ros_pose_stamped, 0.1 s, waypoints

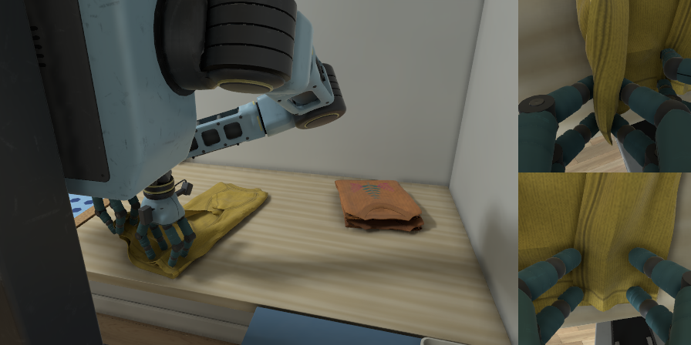R 246 9 23, 0 0 -100, -21 -98 0, 37, tips 18 -26 131, 19 27 131, -19 27 131, -19 -27 131. L 263 119 67, -2 -21 -98, -27 -94 20, 0, tips 19 8 132, 19 -8 132, -19 -8 133, -19 8 133. Base. Camera -328 -364 465, 89 27 -38, 28 -96 -2
right_pose: {position: {x: 0.2462, y: 0.0095, z: 0.0235}, orientation: {x: 0.995, y: -0.104, z: 0.000, w: 0.001}}
right_gripper: {position: 0.0366}
right_thumb: {thumb_x: 0.0184, thumb_y: -0.0261, thumb_z: 0.1313}
right_index: {index_x: 0.0186, index_y: 0.0267, index_z: 0.1315}
right_middle: {middle_x: -0.0186, middle_y: 0.0270, middle_z: 0.1312}
right_ring: {ring_x: -0.0186, ring_y: -0.0270, ring_z: 0.1313}
left_pose: {position: {x: 0.2631, y: 0.1193, z: 0.0667}, orientation: {x: 0.985, y: -0.137, z: 0.005, w: 0.104}}
left_gripper: {position: 0.0000}
left_thumb: {thumb_x: 0.0186, thumb_y: 0.0082, thumb_z: 0.1319}
left_index: {index_x: 0.0186, index_y: -0.0077, index_z: 0.1324}
left_middle: {middle_x: -0.0186, middle_y: -0.0081, middle_z: 0.1325}
left_ring: {ring_x: -0.0186, ring_y: 0.0078, ring_z: 0.1327}
base: {forward: 0.0000, left: 0.0000, turn_left: 0.000}

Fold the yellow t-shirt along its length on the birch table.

right_pose: {position: {x: 0.2460, y: 0.0072, z: 0.0348}, orientation: {x: 0.995, y: -0.104, z: 0.000, w: 0.001}}
right_gripper: {position: 0.0291}
right_thumb: {thumb_x: 0.0184, thumb_y: -0.0236, thumb_z: 0.1313}
right_index: {index_x: 0.0186, index_y: 0.0231, index_z: 0.1314}
right_middle: {middle_x: -0.0186, middle_y: 0.0239, middle_z: 0.1312}
right_ring: {ring_x: -0.0186, ring_y: -0.0240, ring_z: 0.1312}
left_pose: {position: {x: 0.2631, y: 0.1192, z: 0.0668}, orientation: {x: 0.985, y: -0.137, z: 0.005, w: 0.104}}
left_thumb: {thumb_x: 0.0186, thumb_y: -0.0237, thumb_z: 0.1100}
left_index: {index_x: 0.0186, index_y: 0.0368, index_z: 0.0936}
left_middle: {middle_x: -0.0186, middle_y: 0.0355, middle_z: 0.0947}
left_ring: {ring_x: -0.0186, ring_y: -0.0354, ring_z: 0.0946}
base: {forward: 0.0006, left: 0.0000, turn_left: 0.000}
